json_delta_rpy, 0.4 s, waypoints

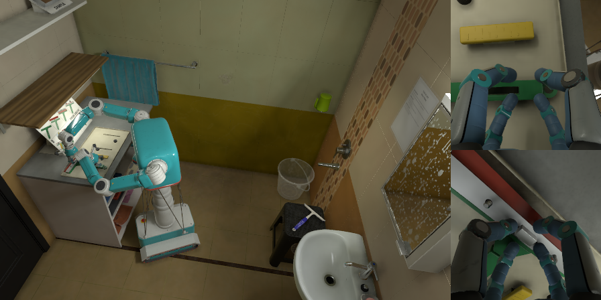R 547 -265 33, 1 0 -100, -49 -87 0, 30, tips 0 -22 123, 20 0 123, 0 22 123, -20 0 124. L 387 -177 62, -30 -49 -82, -91 -13 40, 32, tips 0 23 123, 23 0 123, 0 -23 123, -23 0 123. Base. Camera 134 1413 1541, -30 -67 -68, -94 34 7

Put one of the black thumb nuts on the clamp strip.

{"right": {"position": {"x": 0.5, "y": 0.0, "z": 8.9}, "grip": 0.23, "thumb": {"thumb_x": 0.0, "thumb_y": 0.4, "thumb_z": 0.0}, "index": {"index_x": 1.1, "index_y": 0.0, "index_z": 0.1}, "middle": {"middle_x": 0.0, "middle_y": -0.5, "middle_z": 0.0}, "ring": {"ring_x": -1.3, "ring_y": 0.0, "ring_z": 0.1}}, "left": {"position": {"x": 0.0, "y": 0.0, "z": 0.1}, "thumb": {"thumb_x": 0.0, "thumb_y": 0.1, "thumb_z": 0.0}, "index": {"index_x": 0.3, "index_y": 0.0, "index_z": 0.1}, "middle": {"middle_x": 0.0, "middle_y": 0.2, "middle_z": -0.2}, "ring": {"ring_x": 0.4, "ring_y": 0.0, "ring_z": -0.1}}}
